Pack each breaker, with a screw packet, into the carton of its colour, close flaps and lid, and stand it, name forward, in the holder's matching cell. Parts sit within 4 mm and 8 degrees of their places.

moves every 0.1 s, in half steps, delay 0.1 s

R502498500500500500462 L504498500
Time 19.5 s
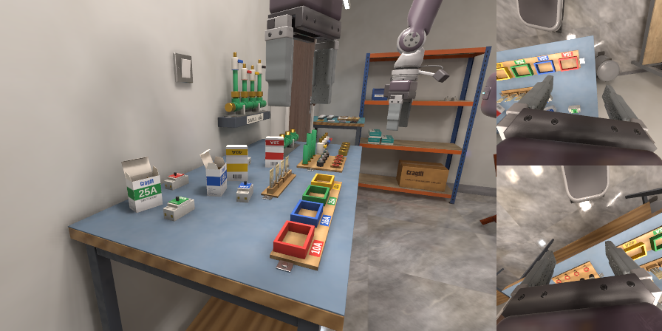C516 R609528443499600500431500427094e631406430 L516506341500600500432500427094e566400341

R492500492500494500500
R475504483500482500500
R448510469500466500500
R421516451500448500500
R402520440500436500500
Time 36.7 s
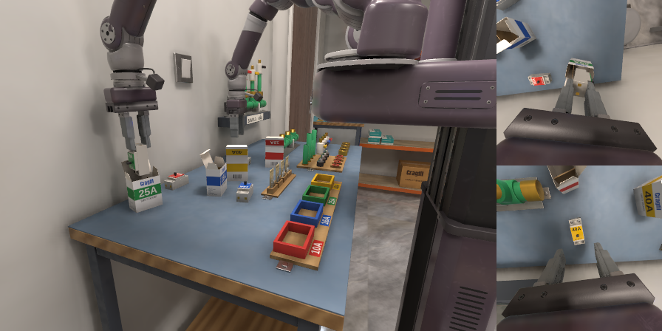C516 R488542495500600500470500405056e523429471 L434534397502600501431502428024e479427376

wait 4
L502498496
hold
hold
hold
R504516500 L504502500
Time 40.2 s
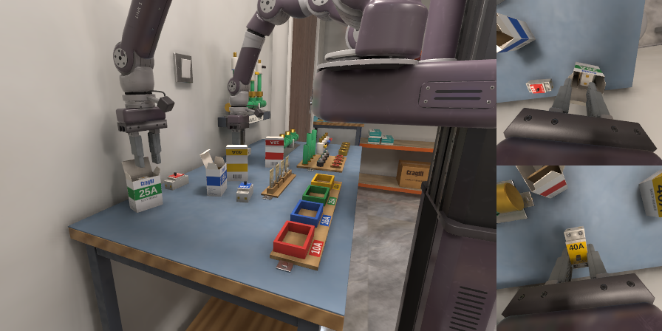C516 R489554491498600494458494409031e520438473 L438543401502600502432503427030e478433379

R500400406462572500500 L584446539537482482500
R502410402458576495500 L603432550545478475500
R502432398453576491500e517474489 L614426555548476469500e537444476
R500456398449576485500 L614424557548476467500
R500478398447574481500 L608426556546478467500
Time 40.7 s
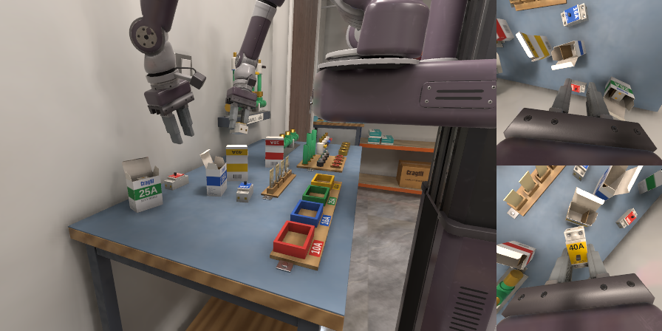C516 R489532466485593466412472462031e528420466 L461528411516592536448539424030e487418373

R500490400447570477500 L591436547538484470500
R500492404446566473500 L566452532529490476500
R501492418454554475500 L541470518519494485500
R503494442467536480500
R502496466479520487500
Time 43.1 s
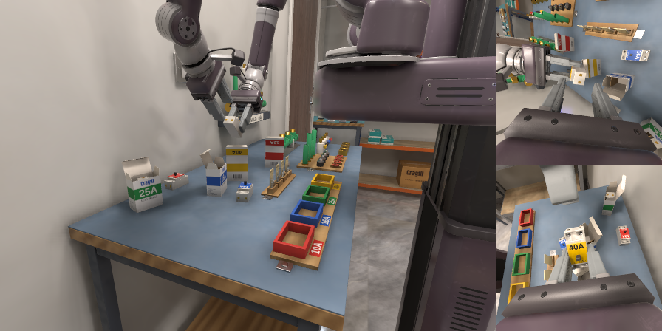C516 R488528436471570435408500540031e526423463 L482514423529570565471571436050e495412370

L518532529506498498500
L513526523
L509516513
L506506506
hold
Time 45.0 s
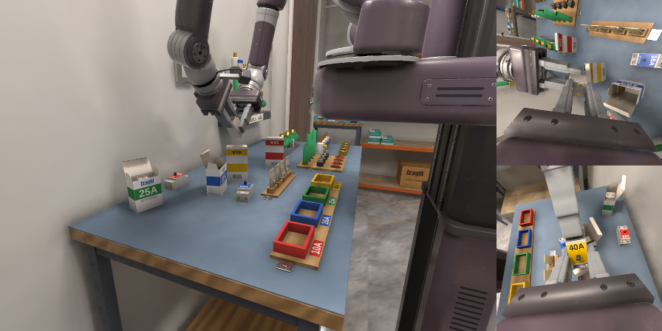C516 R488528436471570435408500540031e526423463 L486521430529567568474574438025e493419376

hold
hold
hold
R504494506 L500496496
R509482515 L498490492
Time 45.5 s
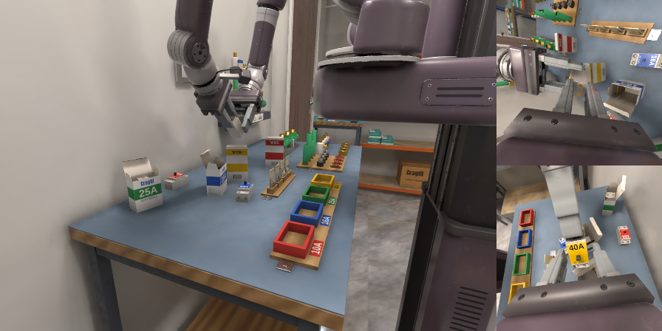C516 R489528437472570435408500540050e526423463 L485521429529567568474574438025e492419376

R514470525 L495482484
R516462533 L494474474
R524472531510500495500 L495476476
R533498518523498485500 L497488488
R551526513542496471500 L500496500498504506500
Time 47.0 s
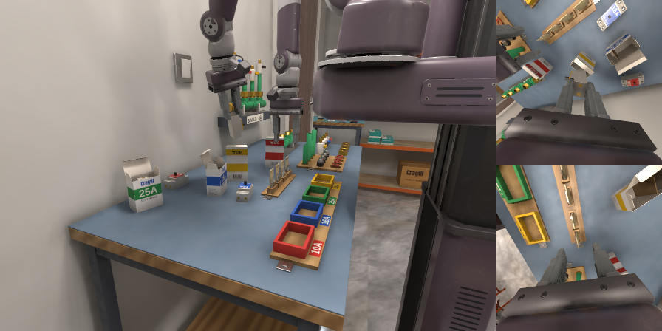C516 R529541452500600500409500542050e535414449 L487520441511596524409520464025e507410389

R506502498500500500500 L504516534467554524500
L501512524475540516500
L503504512487524509500
L502500502494510504500
hold
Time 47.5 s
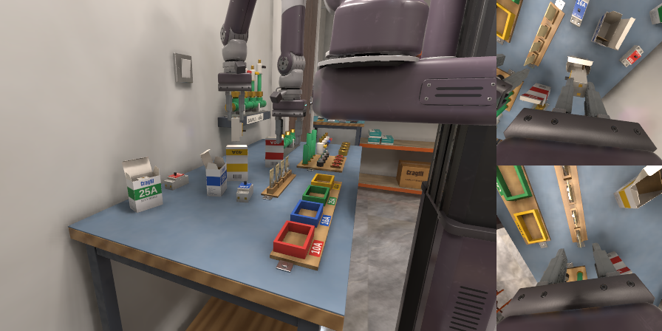C516 R530541452500600500409500541050e538415448 L488523448499600499400499499025e512418403

L502498496
hold
hold
L502512496502500496500
L504528496502500494500
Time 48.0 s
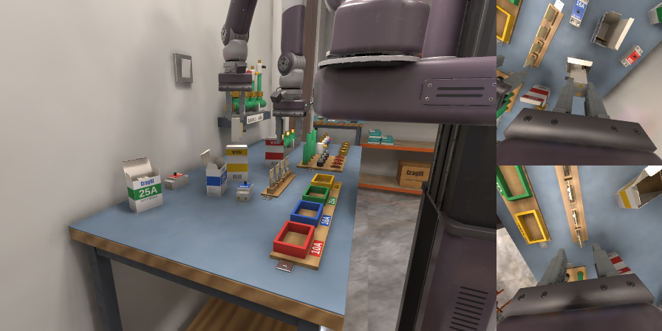C516 R530541452500600500409500541050e538415449 L488523448500600499400500499025e512418403

L504536496
L502538496
L502530496
L502520496
L502510498
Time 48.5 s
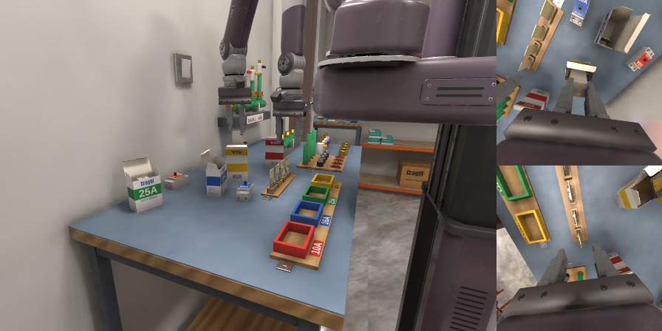C516 R530541452500600500409500541050e538415449 L489533448502600499400502499025e510424406

hold
hold
hold
R502514498500500500474 L502500496
R502532496 L502504496
R500546496 L500512496
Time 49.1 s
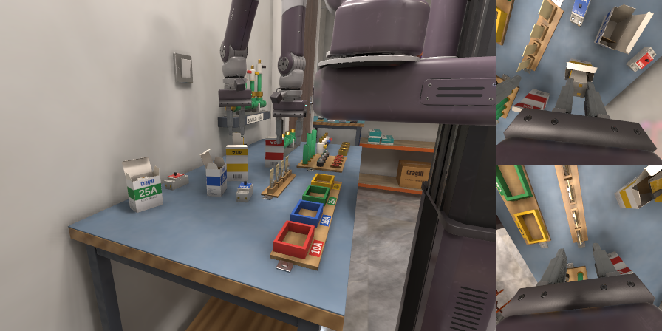C516 R530543452500600500409500541045e538416449 L489534448502600500400502499025e510425407

R500552496 L500520498
R500540498 L498532498
R502522498 L498542498500500502500
R502510498 L500552498
L500552500
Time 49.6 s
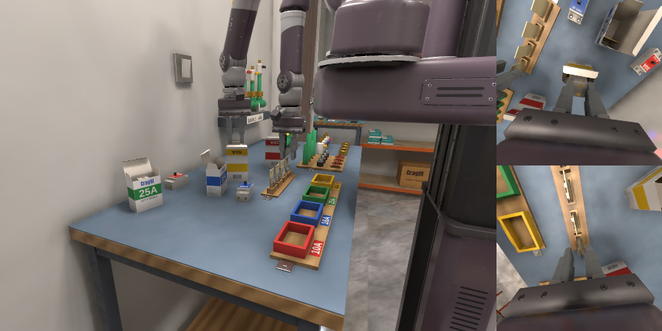C516 R530554452500600500409500542024e538428448 L488543447502600499400502499025e508432410

L502542498
L502532498
L502516496500500500500
hold
L502498498
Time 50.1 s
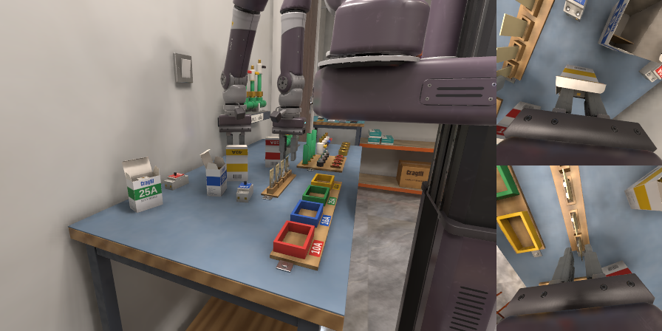C516 R530555452500600500409500541024e538428448 L488552447501600499400501499025e507438412

hold
R500498498500500500484 L500498498500500500510
L500498498500500500506
R502498498
R502498498502500500497
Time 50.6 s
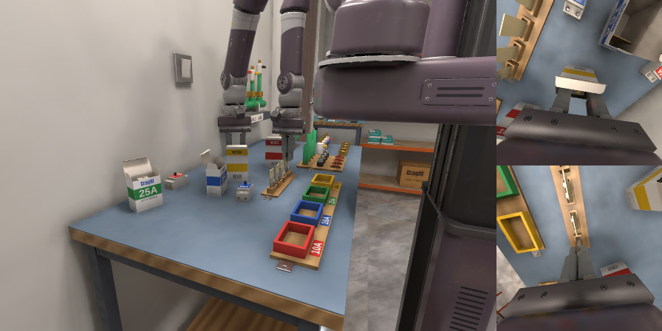C516 R530555452500600500409500541007e538428448 L488552448501600499400501499031e507438412

hold
hold
R502498498500500500508 L500494498
R502490498 L500482498
R502482498 L496472498
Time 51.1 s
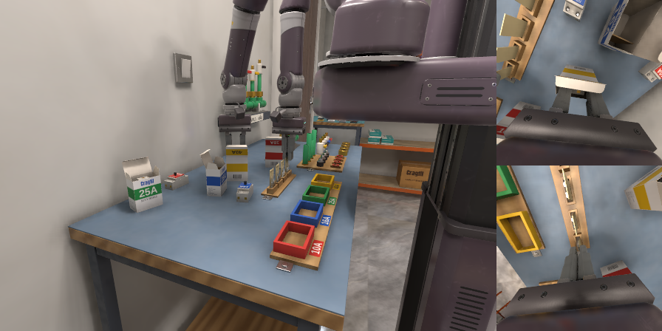C516 R530554452500600500409500541006e538428448 L488551448501600499400501499031e507438412

R502468496 L488478497
R502456496500496500500 L480486495
R502456500500482500500 L486476497
R504456506500466500500 L498460498
R509440510500438502500 L506454494500502500500
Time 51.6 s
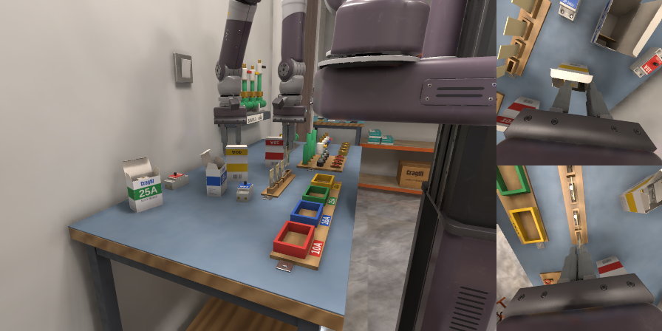C516 R530543453499600500404499529006e539417449 L485544447502600499400502499031e506432409

R513418513500414502500 L513454487500504500500
R515406517502400502500 L532452468500512500500
R515404517502394502500 L551454447502522500500
R513406515504392502500 L572474426502530500500
R509412515504392502500 L587498411500536502500
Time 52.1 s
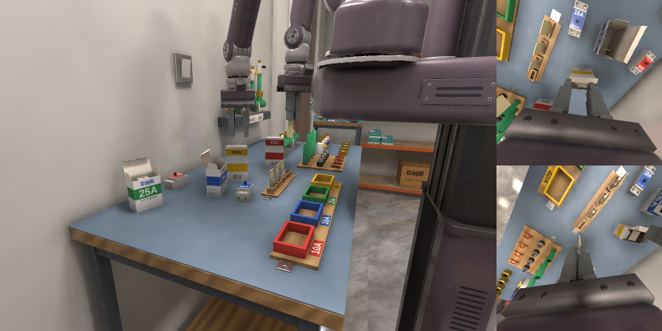C516 R533519457496600500419497442006e556396446 L495533437501600500401501514031e513418402

R497432510504390500500 L589520409500538502500
R480456505506390500500 L579534417500534500500
R462478502506392502500 L556536439500524498500
R454492497504392502500 L536528460500516498500
R452498495504392504500 L517514479
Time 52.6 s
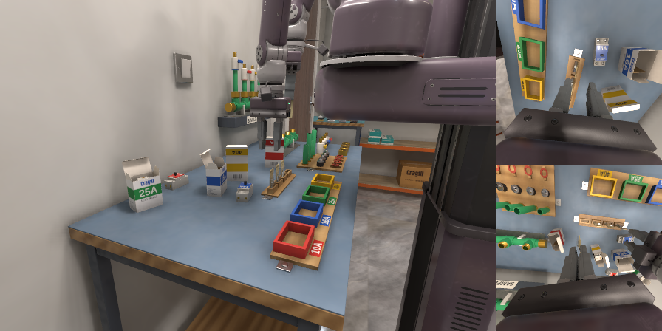C516 R527508459495600500508501400006e563392442 L513541418500600501408500540031e520416400

R452502495506394504500 L506504494
R443508489506398504500
R433516482506404504500
R414532475506412504500 L500498498
R398546468506418504500
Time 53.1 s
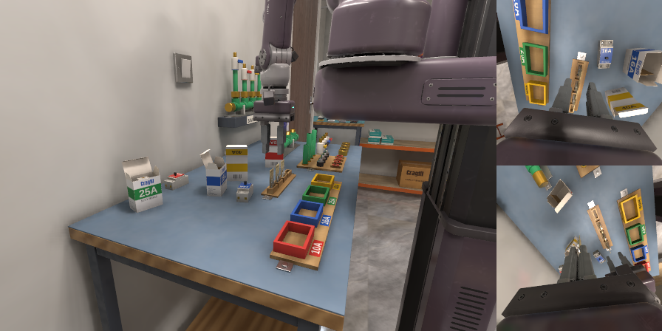C516 R512511456493600501580506441006e554395443 L514541418500600501409500541031e521417400

R392552464506426506500
R398550466504434506500
R422538473502450504500
R451524481502468504500
R477510489502484504500
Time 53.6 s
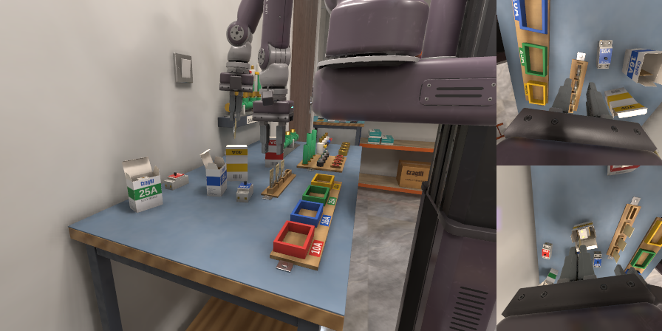C516 R486524449492600501600508497006e531408442 L514541418501600501409500541031e521417400

hold
hold
hold
R500498500500500500500
hold
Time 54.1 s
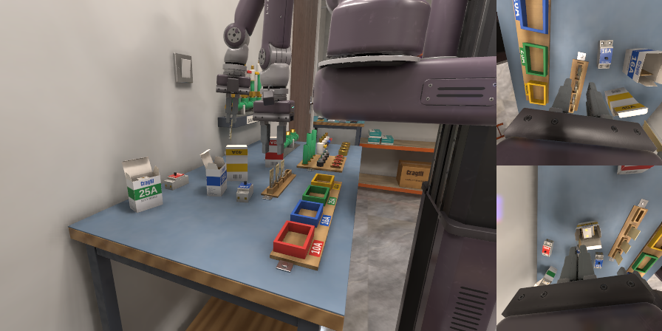C516 R485524448490600501600510501006e529410441 L514541417500600501409500541031e521417400

hold
L502500500
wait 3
L502514498500500500494
L502532498
L502548498498502502500
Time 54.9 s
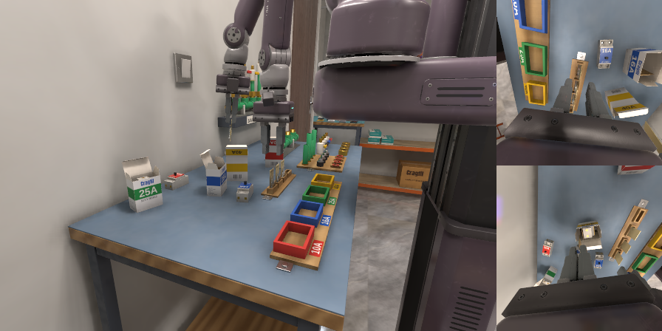C516 R485524448490600501600510501006e529410441 L514543418501600500409500541024e520418401

L502554500
L504542500
L502524498
hold
L502500498
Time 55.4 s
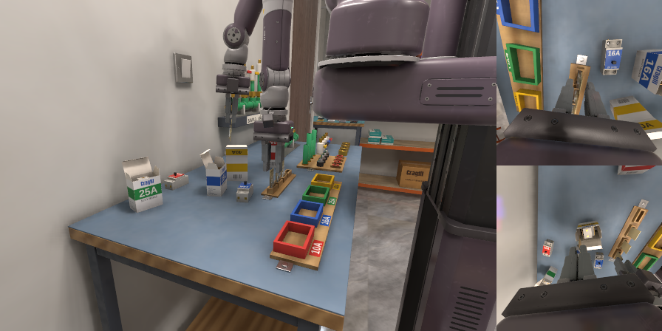C516 R485524448490600501600510501006e529410441 L514555418500600499409500541025e519428407

hold
hold
L502500498500500500483
hold
hold
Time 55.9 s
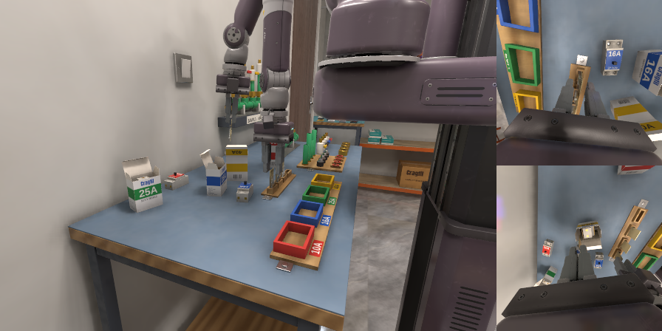C516 R485524448490600501600510501006e529410441 L514555418500600499409500541007e519429407

L500498500500500500497
L500496500
L502490498
L502482498502500500508
L502468498
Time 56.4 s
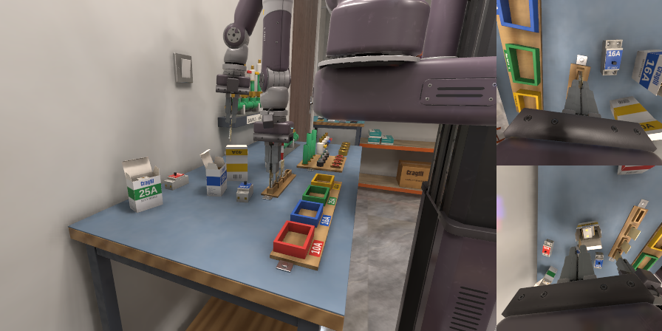C516 R485524448490600501600510501006e529410441 L514554418500600499409500541006e519428407

L500458496500498500500
L488460495500494500500
L471466492500486500500
L447458487500474498500
L427442480500466498500
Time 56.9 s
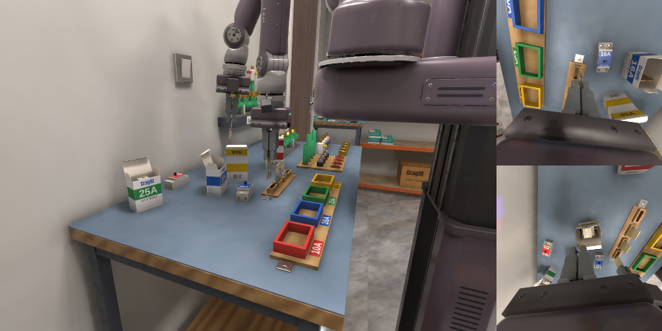C516 R485524448490600501600510501006e529410441 L510543417500600501406500534007e516417399

L414430477502460498500
L406428474502456498500
L402432474500454498500
L400440474498452498500
L394460474500448496500
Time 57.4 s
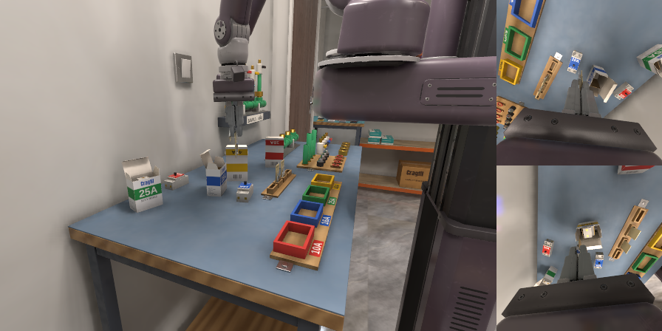C516 R485524448490600501600510501006e529410441 L488527411503600503400503500007e508408385

L388480473500446496500
L382498471500446496500
L380508471500444496500
L386512471498446496500
L398510474498452498500
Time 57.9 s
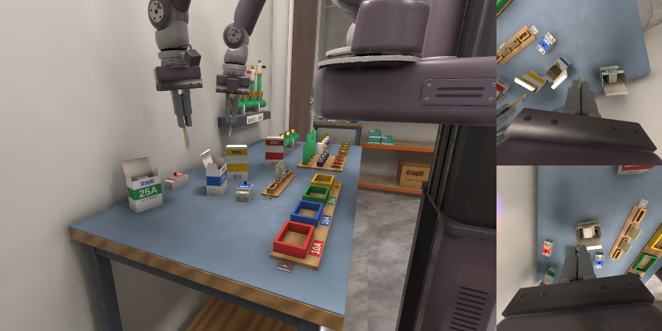C516 R484524448490600501600510501006e529410441 L457522404507600506413509452007e492412377

L423508481498462498500
L451506487500476500500
L478502493500488502500
hold
hold
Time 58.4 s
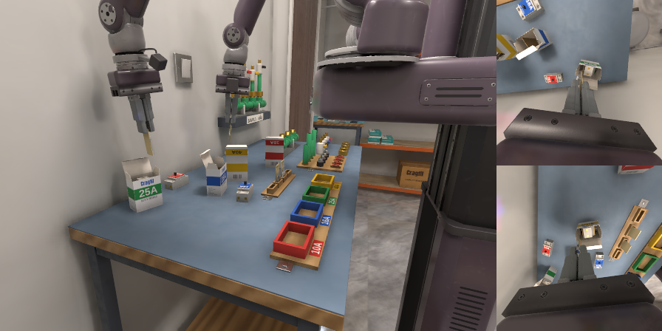C516 R484524448490600501600510501006e529410441 L439524400507599507431510429007e482421374

hold
hold
hold
R500512500 L500514502500500498500
R500526502498500500500 L500528504
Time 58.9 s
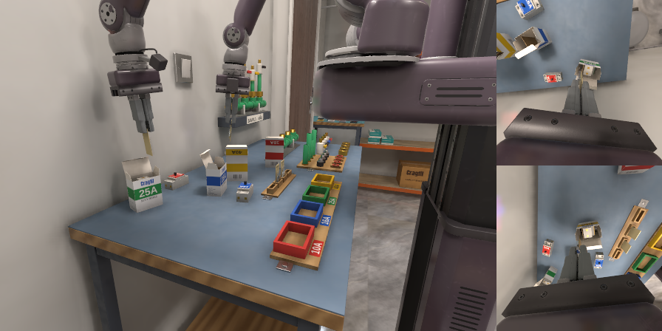C516 R484525448490600501600510501006e529410441 L438524400507600507431510428007e482421375

R500538502 L500538504
R500540500 L500540502
R502532498 L502532500
R502520498 L504520498
R504508500 L504508498
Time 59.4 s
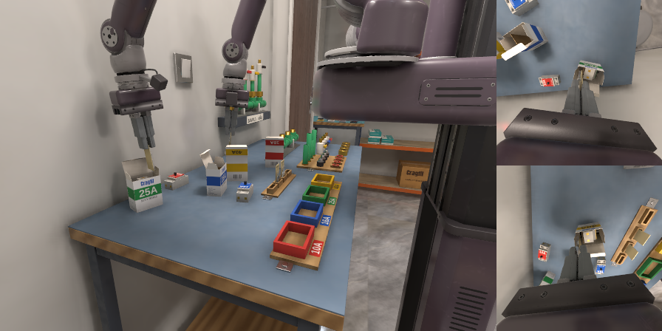C516 R484535448491600500600509501006e523416443 L438535401508599507431510428007e478428376

hold
R502498500 L502498500
hold
hold
hold
hold
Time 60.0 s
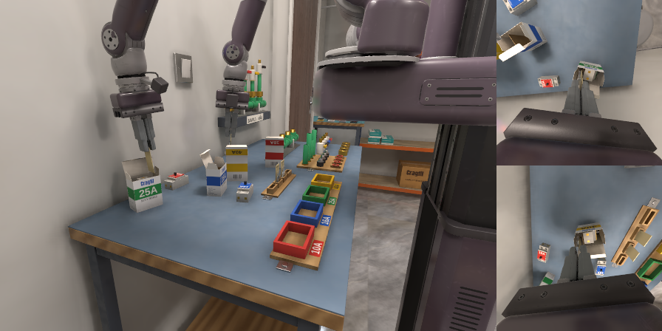C516 R484535448490600500600510501006e523417443 L438535400508599507431510428007e478428377

L504496502
hold
L502498500
hold
R502500500
R502502500 L502500500
R502506500 L502504498498500502500
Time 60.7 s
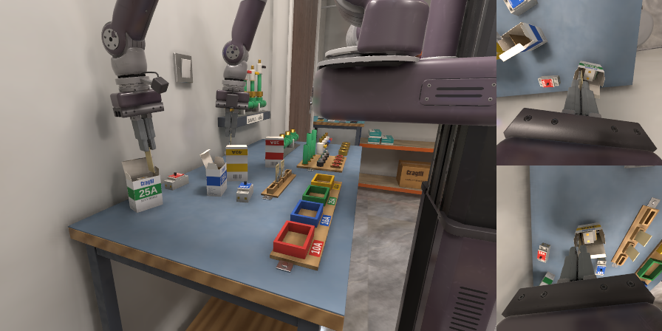C516 R484535448490600500600510501006e523417443 L438535401508599507431510428007e478428377

R502512500 L502512498
R502518500 L504520500
R502528500 L504530502
R500542500 L504542502
R500546500 L502546502
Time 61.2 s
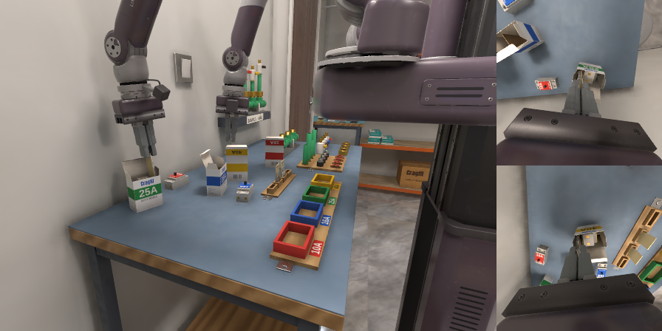C516 R484540448491600500600509501006e520420443 L438540401507600506431509428007e477431378

R500542500 L502542500
R502528500 L504528500
R502510498502498502500 L504512500
hold
R502498500500500500500
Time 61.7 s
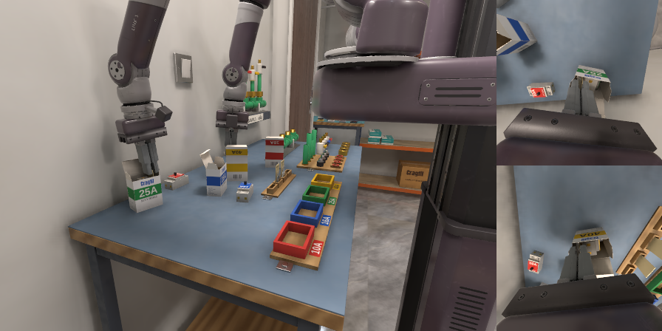C516 R483549448490600500600510502006e516428443 L438549401507600506431509428007e474438379

hold
hold
R502498500
hold
hold
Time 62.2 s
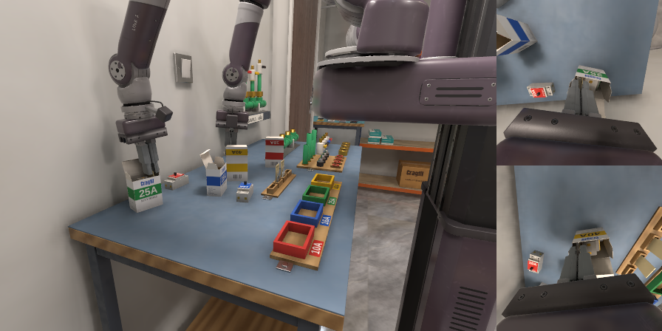C516 R483549448490600500600510502006e515428444 L439549401507600506431509428007e474438379

R502498500500500500510 L502498500500500500510
R502498500500500500505 L502498500500500500505
hold
hold
hold
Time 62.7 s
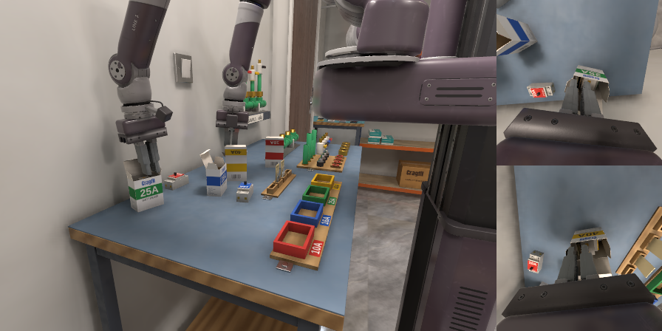C516 R483549448491600500600509502011e515428444 L439549401507600506431509428012e474438379

R504488500 L500488498
R506472500 L498472496
R518470499500500494500 L491470488496500504500
R532480500501500484500 L483480479491500513500
R528492502501500484500 L483490481489500513500
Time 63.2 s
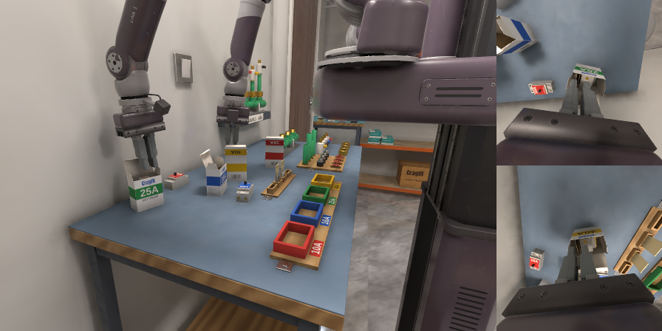C516 R486544448494600500600506502011e518423443 L437545399504600504431506428012e476434378

R516498501
hold
R502498500500500498500
hold
hold
